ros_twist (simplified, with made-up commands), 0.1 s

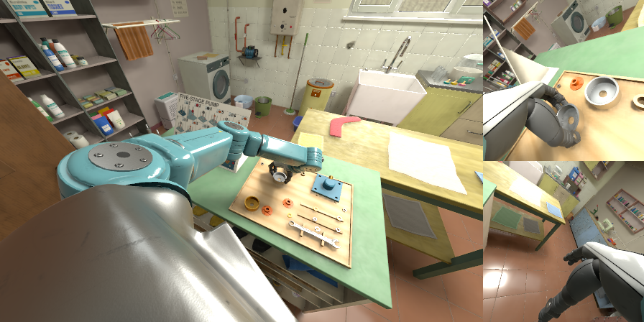R 371 -450 1142, 0 0 -100, 97 -24 0, 96, tips 15 -12 123, 21 106 124, 4 106 125. L 515 336 891, 0 0 -100, 4 -100 0, 53, tips 15 -12 124, 24 -80 125, 6 -81 125. Base. Head 53 45. Camera 90 65 1458, 43 57 -70, 80 -60 0

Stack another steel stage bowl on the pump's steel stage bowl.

right_twist: {linear: {x: 0.000, y: 0.000, z: 0.000}, angular: {x: 0.00, y: 0.00, z: 0.00}}
right_gripper: {position: 0.096}
right_thumb: {thumb_x: 0.000, thumb_y: 0.000, thumb_z: 0.000}
right_index: {index_x: 0.000, index_y: 0.000, index_z: 0.000}
right_middle: {middle_x: 0.000, middle_y: 0.000, middle_z: 0.000}
left_twist: {linear: {x: 0.000, y: 0.000, z: 0.028}, angular: {x: 0.00, y: 0.00, z: 0.00}}
left_gripper: {position: 0.039}
left_thumb: {thumb_x: 0.000, thumb_y: 0.000, thumb_z: 0.000}
left_index: {index_x: 0.000, index_y: 0.000, index_z: 0.000}
left_middle: {middle_x: 0.000, middle_y: 0.000, middle_z: 0.000}
cmd_vel: {linear: {x: 0.000, y: 0.000}, angular: {z: 0.00}}
head: {pan: 0.00, tilt: 0.00}
